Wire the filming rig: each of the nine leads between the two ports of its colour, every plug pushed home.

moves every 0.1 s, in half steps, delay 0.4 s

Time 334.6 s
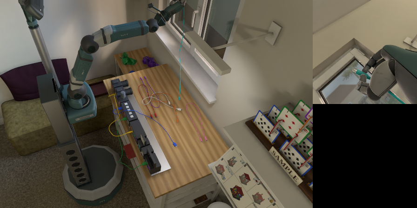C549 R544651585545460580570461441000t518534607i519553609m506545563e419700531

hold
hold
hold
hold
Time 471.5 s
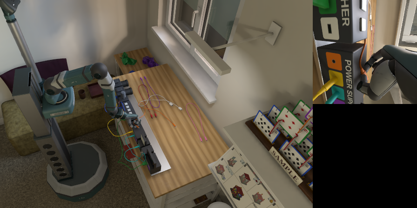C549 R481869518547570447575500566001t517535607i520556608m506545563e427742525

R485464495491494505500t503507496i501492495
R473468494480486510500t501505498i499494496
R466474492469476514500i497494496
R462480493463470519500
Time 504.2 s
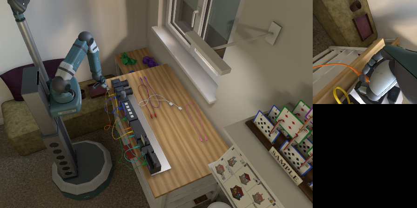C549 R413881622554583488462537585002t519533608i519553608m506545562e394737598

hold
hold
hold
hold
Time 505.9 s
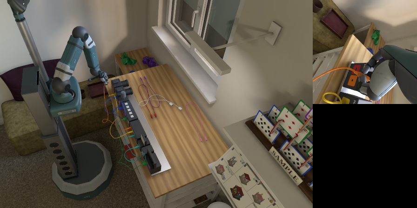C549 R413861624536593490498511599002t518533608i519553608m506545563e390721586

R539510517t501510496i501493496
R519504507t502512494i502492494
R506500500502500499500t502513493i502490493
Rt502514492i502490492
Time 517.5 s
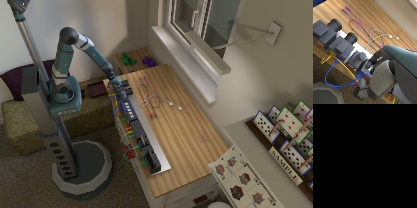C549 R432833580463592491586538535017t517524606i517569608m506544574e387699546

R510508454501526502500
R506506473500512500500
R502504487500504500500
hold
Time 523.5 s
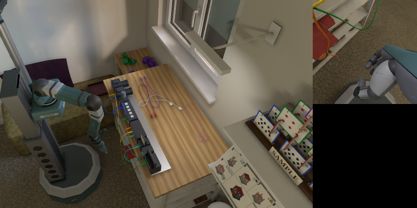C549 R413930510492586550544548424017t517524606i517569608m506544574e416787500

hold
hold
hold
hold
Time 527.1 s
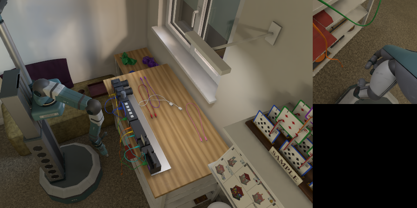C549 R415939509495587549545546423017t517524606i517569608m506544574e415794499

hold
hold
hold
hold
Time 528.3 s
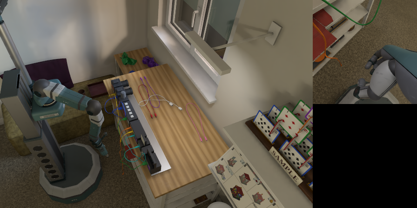C549 R415941509495587549545546423017t517524606i517569608m506544574e415796499

R500550500e499550498
R500550500e499550498
R500546500e500546500
R500544500e500544500
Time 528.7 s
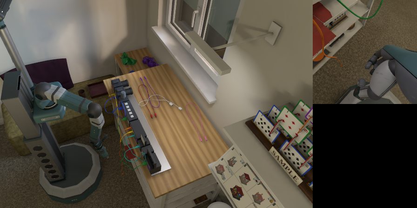C549 R415949509495587549545546423017t517524606i517569608m506544574e415803499

R500544500e499546498
R500542500e499542498
R500536500e500538500
R500538500e500538500
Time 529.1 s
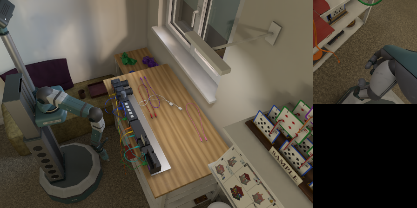C549 R415958509495587549545546423017t517524606i517569608m506544574e415814499

R499540498e499540498
R499536498e499536498
R500530500e500532500
R500530500e502530499
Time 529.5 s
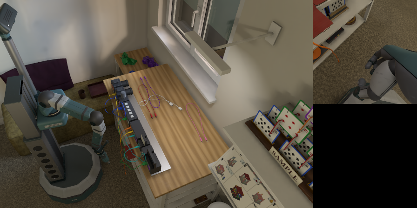C549 R415968509495587549545546423017t517524606i517569608m506544574e415823499

R500538500e502538499
R500544500e500544500
R500542500e500544500
R500544500e500544500
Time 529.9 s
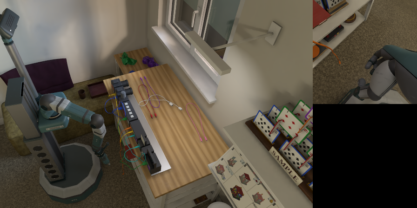C549 R415976508495587549545546423017t517524606i517569608m506544574e415831499

R502542499e500542500
R500540500e500540500
R500538500e500538500
R500540500e500540500
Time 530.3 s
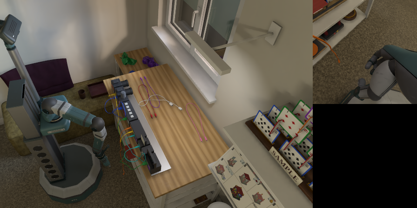C549 R415985509495587549545546423017t517524606i517569608m506544574e415840499

R500540500e500540500
R500538500e500538500
R500536500e500538500
R500538500e500538500
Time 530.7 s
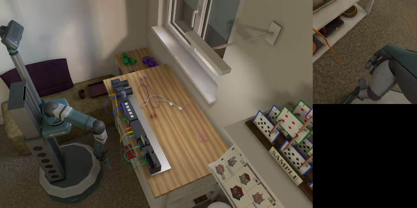C549 R415994508495587549545546423017t517524606i517569608m506544574e415849499

R500538500e500538500
R500540500e500540500
R500540500e500542500
R500542500e500542500
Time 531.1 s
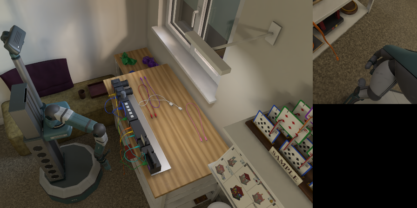C549 R415999509495587549545546423017t517524606i517569608m506544574e415857499

R500540500e500540500
R500538500e500538500
R500536500e500538500
R500538500e500540500
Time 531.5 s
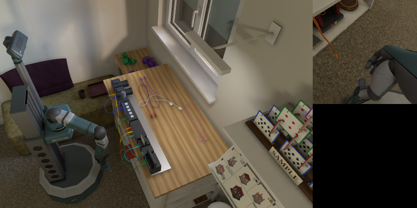C549 R415999509495587549545546423017t517524606i517569608m506544574e415866499

R500540500e500540500
R500540500e500540500
R500538500e500538500
R499536498e500538500
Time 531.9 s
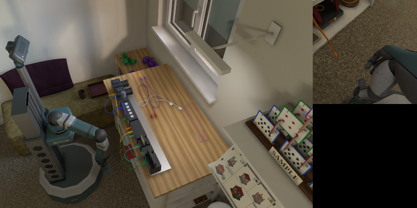C549 R415999509495587549545546423017t517524606i517569608m506544574e415874499

R499536498e502536499
R500532500e502534499
R502526499e503526500
R500520500
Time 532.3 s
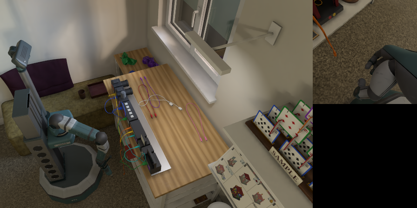C549 R415999509495587549545546423017t517524606i517569608m506544574e415883499

R498514501e500514500
hold
hold
hold
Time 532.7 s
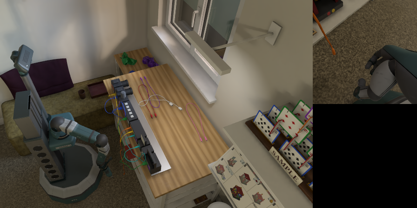C549 R415999508495587549545546423017t517524606i517569608m506544574e415890499

hold
R513498502499502493500
R530494503497502484500
R551490506496504474500
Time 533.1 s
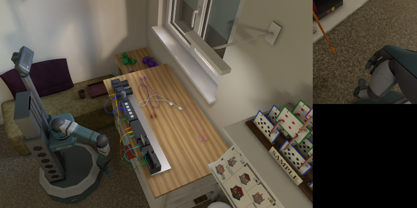C549 R415999508495587549545546423017t517524606i517569608m506544574e415891499

R567486510497506463500
R574484512498506459500
R573482513498506459500
R556486509501504467500
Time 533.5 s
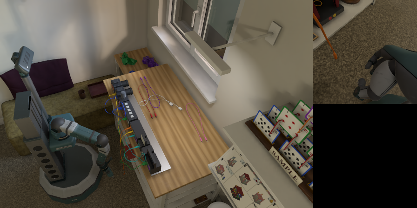C549 R419999509503588548547541422017t517524606i517569608m506544574e415892500

R537492505500504479500
R518496503501502489500
R507500502
hold
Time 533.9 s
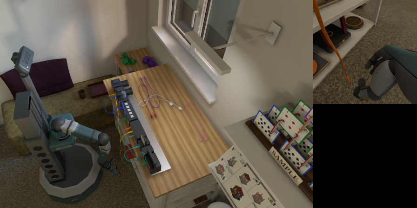C549 R434999511527584546553527420017t517524606i517569608m506544574e416895505

hold
hold
R499508498e500510500
R499524498e500524500
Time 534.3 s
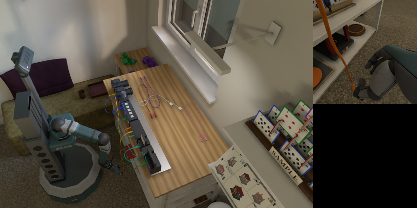C549 R440999512536581546554522419017t517524606i517569608m506544574e416897507

R500540500e500540500
R500550500e498550501
R500550500e498552501
R500548500e498550501
R500544500e500544500
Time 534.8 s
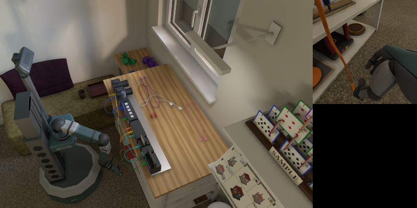C549 R440999512536581546554522419017t517524606i517569608m506544574e416899507

R500540500e500542500
R500540500e500540500
R500532500e502534499
R500518500e504520499
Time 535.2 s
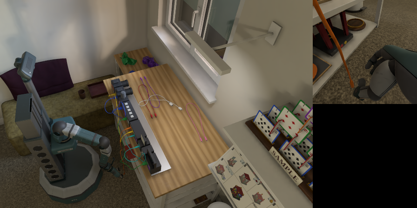C549 R440999512536581546554522419017t517524606i517569608m506544574e415910507

hold
hold
hold
hold
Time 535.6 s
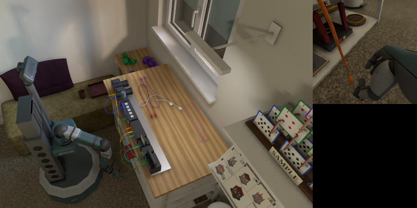C549 R440999512536581546554522419017t517524606i517569608m506544574e415919507

R500504500t500501500i500499500
R504510505500498500500m500500499
R509516511t500504499i500496499m501500497
R516524515501496502500t500501500i500499500m501500500
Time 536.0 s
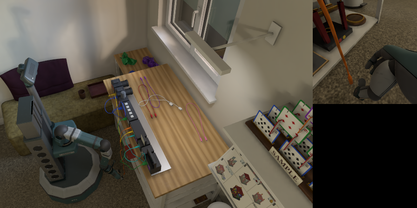C549 R440999512536581546554522419017t517524606i517569608m506544574e416919507

R517530520500494503500t500503499i500497499m500500499
R517530520500494503500t500499500i500499500m500500502
R515528517501496502500t500502499i500497499m500500499
R512524514500496500500t500500501i500499500m500500501
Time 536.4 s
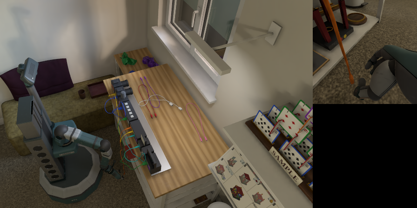C549 R441999513535581547555522419015t517526606i517568608m506544573e416921508

R508520512500496500500t500502500i500498500m500500499
R506516510t501500501i500501501m500500501
R504514507500498500500
hold
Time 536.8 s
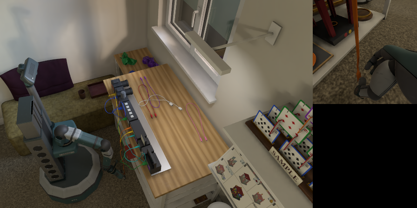C549 R444999517532581548558524422012t517527605i518566607m506543574e415926512

R501502502
hold
hold
Rt500505500i500495500
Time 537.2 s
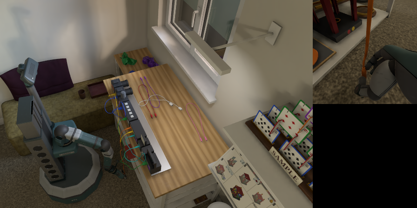C549 R445999519531582549559524423011t517528606i518565608m506543574e414930513

hold
Ri501495500
Ri501495500
Rt500501500i501495500
Rt500502500i500495500
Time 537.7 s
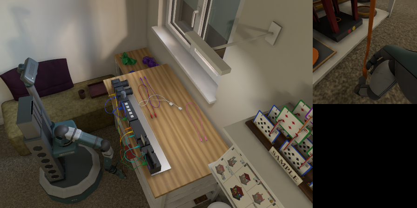C549 R446999519531581549560524423009t518530606i518564608m506543574e413930514

Rt500503500i500495500
Rt500503498i500496498
Rt502512492i503488491m500500498
Rt503521486i505481484m500500497
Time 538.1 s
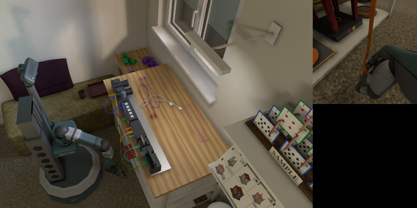C549 R446999519531581549560524423002t518533607i519558608m506543574e414930514

Rt503522485i505479483m500500497
Rt503522487i505479485m500500497
Rm500500497
Rt502516492i503485490m500500497
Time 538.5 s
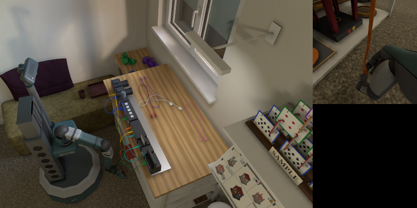C549 R446999519531581549560524423000t518536605i519555607m507543573e414930514

Rt503517490i504483488m500500497
Rt503518489i504482487m500500497
Rt503519487i504481485m500500497
Rt504521486i505480484m500500497
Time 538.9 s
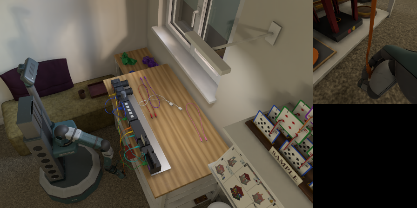C549 R446999519531581549560524423000t518541603i520551606m507544569e414930514

Rm500501498
Rt504522484i505479483
Rt504523483i505479482m500501499
hold
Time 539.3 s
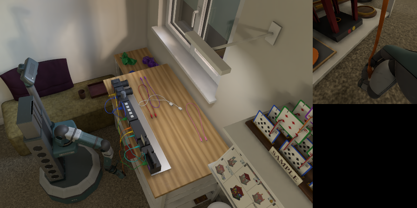C549 R446999519531581549560524423000t518541605i520550607m507544565e414930514

Rt504521485i505481484
Rt503520486i504482485
Rt503519487i504483486m500500501
Rt503517488i504485487m500501499
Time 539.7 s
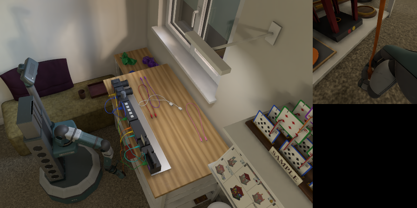C549 R446999519531581549560524423000t518541605i519550608m507545563e414930514

Rt502514491i503488490m500501497
Rt502511493i503490492
Rt501508494i502493494
Rt501503497i502497497m500501498
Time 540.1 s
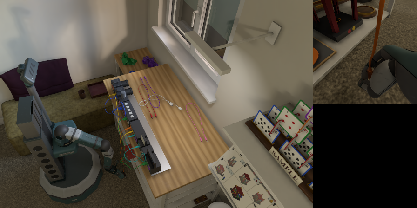C549 R446999519531581549560524423000t518541606i519550608m507545563e414930514

Rt500498500i501502500
R501500502t500498500m500499503
R504500502m500498505
Rt500500499i499499499m500498507
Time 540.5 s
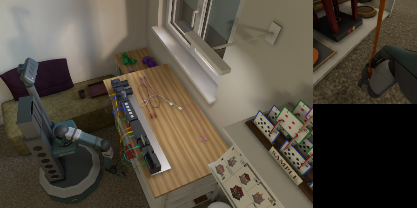C549 R446999519531581549560524423000t518541605i519551607m507546560e414930514

R501500502t501505497i501495496
R500500500t501507496i501493495m500500502
R505500503500500500500t501504498i501496497m500500501
R512500508501498502500t500495502i498505500m500499505
